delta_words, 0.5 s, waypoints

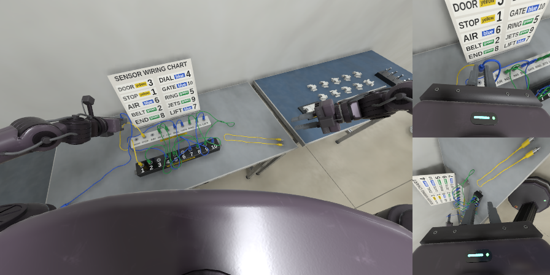R 366 458 326, -65 73 22, 54 64 -54, 28. L -370 488 363, 6 71 70, 100 0 -8, 12. Base. Head 0 60. Camera 708, 0 87 50, 100 0 0

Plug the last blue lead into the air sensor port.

R right 0 L right 76 down 82 away 10 tipaway 0 close 12 B500500500 E499500
